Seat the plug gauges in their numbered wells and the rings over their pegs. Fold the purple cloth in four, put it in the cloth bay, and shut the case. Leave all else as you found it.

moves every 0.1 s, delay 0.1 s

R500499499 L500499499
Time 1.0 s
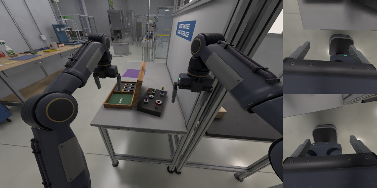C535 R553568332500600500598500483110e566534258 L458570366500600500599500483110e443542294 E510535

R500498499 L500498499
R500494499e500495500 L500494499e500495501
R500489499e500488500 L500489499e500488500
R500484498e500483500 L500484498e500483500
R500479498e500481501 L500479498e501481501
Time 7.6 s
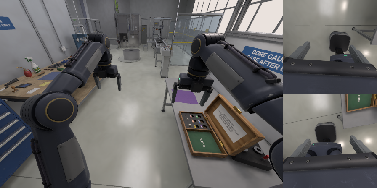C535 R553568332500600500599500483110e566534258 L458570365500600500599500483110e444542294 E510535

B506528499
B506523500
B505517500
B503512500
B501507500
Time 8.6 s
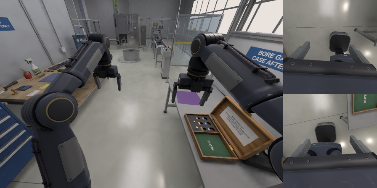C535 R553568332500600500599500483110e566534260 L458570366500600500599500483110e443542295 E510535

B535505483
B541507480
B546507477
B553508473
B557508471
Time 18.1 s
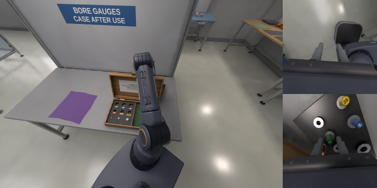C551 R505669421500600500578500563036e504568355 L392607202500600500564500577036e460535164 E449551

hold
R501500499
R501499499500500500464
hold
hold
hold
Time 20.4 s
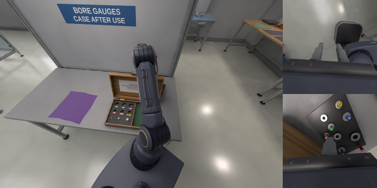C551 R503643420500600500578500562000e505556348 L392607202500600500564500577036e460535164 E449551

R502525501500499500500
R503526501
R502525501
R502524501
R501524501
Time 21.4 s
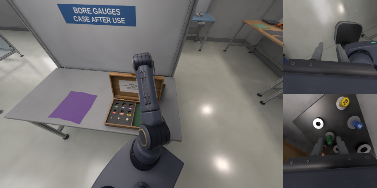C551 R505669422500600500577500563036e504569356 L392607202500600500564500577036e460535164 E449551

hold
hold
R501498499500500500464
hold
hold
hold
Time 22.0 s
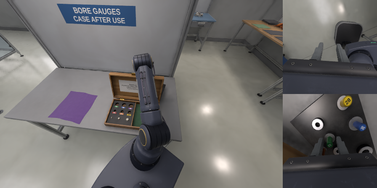C551 R505671421500600500577500563035e504569356 L392607202500600500564500577036e460535164 E449551

R500499499
hold
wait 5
R499499499
hold
hold
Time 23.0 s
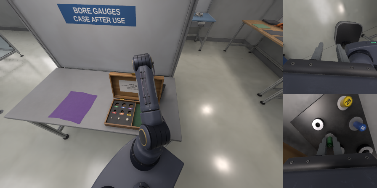C551 R504671421500600500577500563015e504569356 L392607202500600500564500577036e460535164 E449551

hold
R500490499
R500478499
R501463498500501500500
R500452498
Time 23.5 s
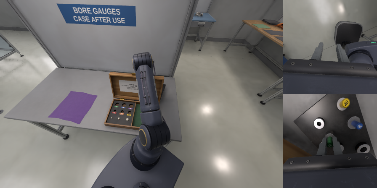C551 R504662421500600500578500563015e504564353 L392607202500600500564500577036e460535164 E449551

R498447497500501500500
R497446496500501500500
R497444494500501500500
R496446493500502500500
R493447491
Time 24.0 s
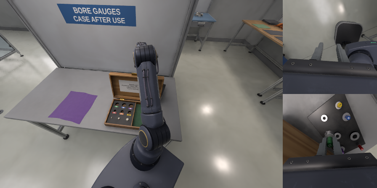C551 R503636420500600500579500561015e506554346 L392607202500600500564500577036e460535164 E449551

R491448489500501500500e498484483
R487450485500501500500
R482452480500501501500
R477459474500501500500
R471467469500502500500
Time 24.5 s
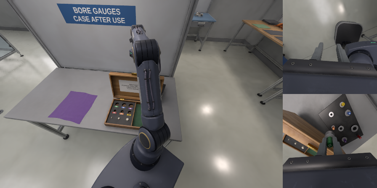C551 R494607410500600501580500559015e506542333 L392607202500600500564500577036e460535164 E449551

R466480466
R464492464499501500500
R462503463499501500500
R463511464500501501500
R465517467500501501500
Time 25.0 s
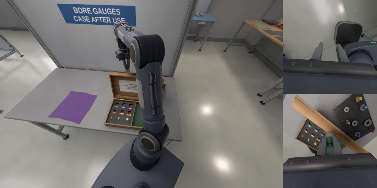C551 R473605391500600500582500557015e507534321 L392607202500600500564500577036e460535164 E449551

R465523469500502500500
R467531471
R470535474499501500500
R475540479499501501500
R479544483500501501500
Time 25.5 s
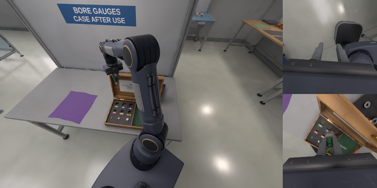C551 R456623377500600500584500555015e500535319 L392607202500600500564500577036e460535164 E449551

R484547486
R487549489500502500500e474511507
R491550493e473514510
R494550495500501501500e476517513
R498549497500501501500
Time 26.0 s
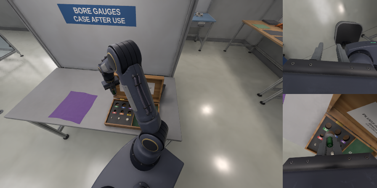C551 R449651372500600500585500553015e486542324 L392607202500600500564500577036e460535164 E449551

R499546498
R500535499
R500522499
R500509499
R501501499
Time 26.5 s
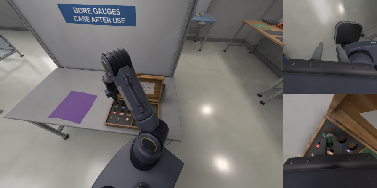C551 R448668371500600500585501552015e479550330 L392607202500600500564500577036e460535164 E449551

hold
hold
hold
R501499500
hold
R502499501
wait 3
R499506498
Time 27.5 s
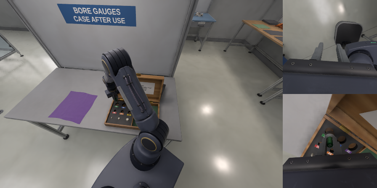C551 R449668371500600500585501552015e479550330 L392607202500600500564500577036e460535164 E449551

R499513498
R499515499
R500513499
R501508499
hold
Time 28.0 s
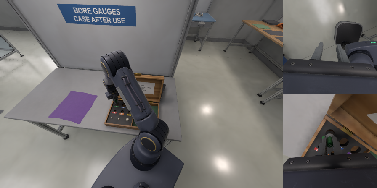C551 R448675371500600500585501552015e477554333 L392607202500600500564500577036e460535164 E449551

hold
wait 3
R501500500
R501502500
R500504499
R500504499
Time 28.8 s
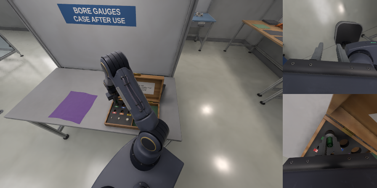C551 R448676371500600500585501552015e476555333 L392607202500600500564500577036e460535164 E449551

R501503500
R501504500
R501504500
R501503499
R501503499
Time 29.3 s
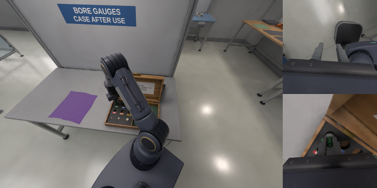C551 R448679371500600500585501552015e475557334 L392607202500600500564500577036e460535164 E449551

R501503500
R501503500
R501503500
R501502499
hold
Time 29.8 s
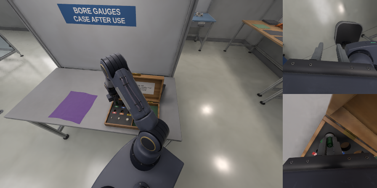C551 R448681371500600500585501552015e475558335 L392607202500600500564500577036e460535164 E449551

hold
R501500499500500500511
hold
hold
hold
R501494500
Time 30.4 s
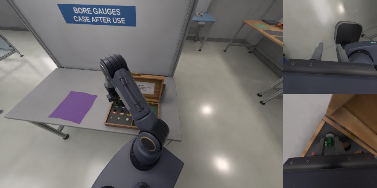C551 R448681371500600500585500552026e474558335 L392607202500600500564500577036e460535164 E449551

R501485500500501500500
R501473501
R501461501501501501500
R501451501501502501500
R503449502501502500500
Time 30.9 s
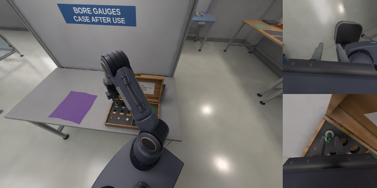C551 R448667371499600501586501551026e481548329 L392607202500600500564500577036e460535164 E449551

R504449504501502500500
R505448506501503501500
R507447508501503501500
R509449510501502500500
R511450514502502500500
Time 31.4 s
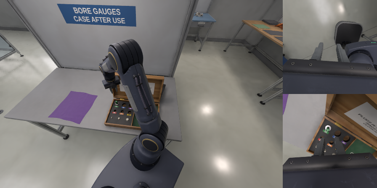C551 R451639375498600503588501547026e493537320 L392607202500600500564500577036e460535164 E449551

R514451518502503500500
R518457523501503501500
R523463529501502501500
R527474535501502500510
R530486539501503500500
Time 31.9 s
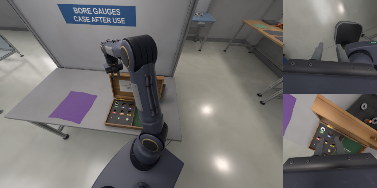C551 R460615388497600506590500543026e501535321 L392607202500600500564500577036e460535165 E449551

R530499541502503501500
R530508541502502501500
R530515541502502500500
R529521539502503500500
R528525538502503501500
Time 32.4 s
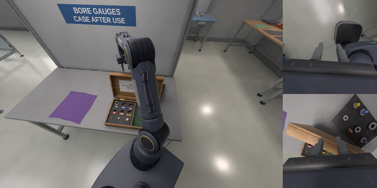C551 R476618410497600508592500538036e500544334 L392607202500600500564500577036e460535164 E449551

R527528537502502501500
R525529534502502501500
R524532534502503501500
R522533532502503500500
R521535531502502500500
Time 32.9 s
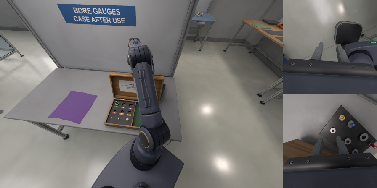C551 R489633428495599511594501534036e501556346 L392607202500600500564500577036e460535164 E449551

R518537528503502501500
R517539524503503501500
R512533517
R505524509
R502515503
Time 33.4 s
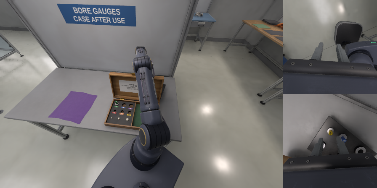C551 R499655443495599514595500530036e504577359 L392607202500600500564500577036e460535164 E449551

hold
hold
R500499499
hold
R499503500
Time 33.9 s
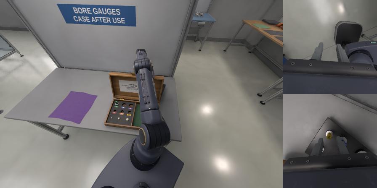C551 R499658444495599514595500530036e504578360 L392607202500600500564500577036e460535164 E449551

R498510500
R498517500e494512504
R499521500
R500521500
R501518500
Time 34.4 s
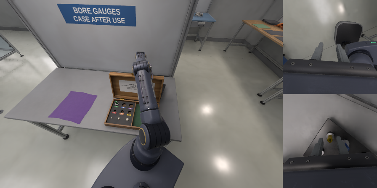C551 R498665444495599514595500530036e503582361 L392607202500600500564500577036e460535164 E449551

R500511499
R500504499
hold
hold
R500498499500500500464
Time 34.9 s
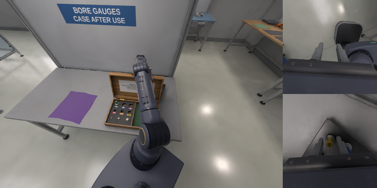C551 R498671444495599514595500530036e503585362 L392607202500600500564500577036e460535164 E449551

hold
hold
hold
hold
hold
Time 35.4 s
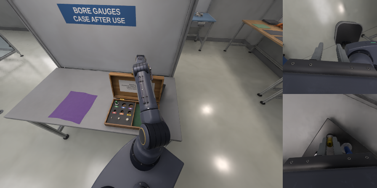C551 R498671444495599514595500530015e503585362 L392607202500600500564500577036e460535164 E449551

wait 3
R500499498
hold
hold
R500499498
hold
hold
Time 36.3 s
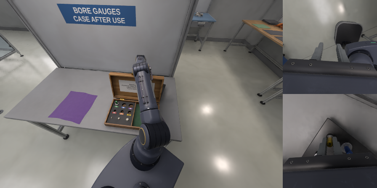C551 R498671444496599514595500530015e502585362 L392607202500600500564500577036e460535164 E449551

R499489498
R498478497
R495465495
R492456492
R488449488
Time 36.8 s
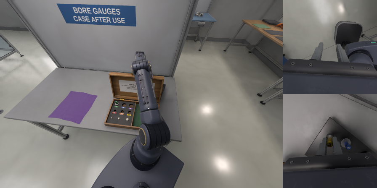C551 R496660443495599514595500530015e502579360 L392607202500600500564500577036e460535164 E449551

R486450484
R485452481
R485452478
R485453474
R485457472
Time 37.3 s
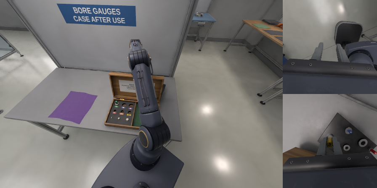C551 R487631432495599515595500530015e500557347 L392607202500600500564500577036e460535164 E449551

R485458469
R486461465
R487464461
R488468457
R489474454
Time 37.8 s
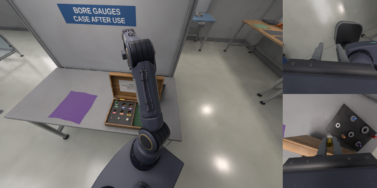C551 R480611412495599515595500530015e503540329 L392607202500600500564500577036e460535164 E449551

R490480452
R493487449
R494496447
R497506448
R499514450
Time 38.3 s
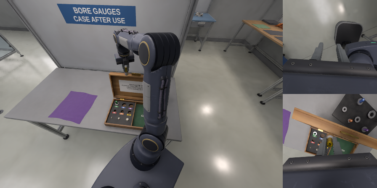C551 R475607385495599515595500530015e518530312 L392607202500600500564500577036e460535165 E449551

R500523453
R501530458
R501536462
R502539467500499500500
R503543471
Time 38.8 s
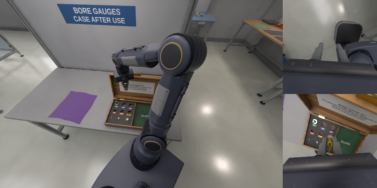C551 R475622365496599515595500530015e528529307 L392607202500600500564500577036e460535164 E449551

R503545475
R503547480e471499506
R503550484e460501509
R502550488
R502550491
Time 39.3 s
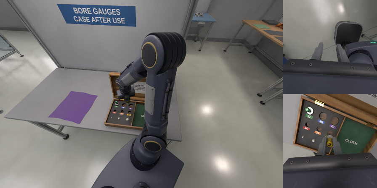C551 R477652353496599515595500531015e511530312 L392607202500600500564500577036e460535165 E449551

R502549494
R501545496
R501534497
R501522498
R501510499
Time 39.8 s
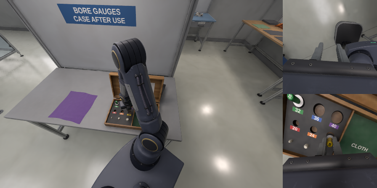C551 R477673350496599515595500531015e493539323 L392607202500600500564500577036e460535164 E449551

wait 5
R501499500
hold
R501499500
hold
hold
hold
R501501500
R501504499
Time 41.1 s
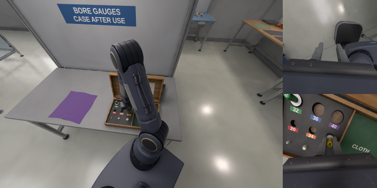C551 R477674351495599515595500531015e490541325 L392607202500600500564500577036e460535164 E449551

R501505499
R501504499
R501504499
R501504500
R501505500
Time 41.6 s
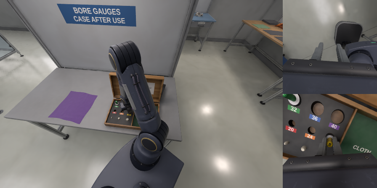C551 R477677351495599515595500531015e488543327 L392607202500600500564500577036e460535164 E449551

R500505499
R500504499
R501504500
R501504500
R501504499
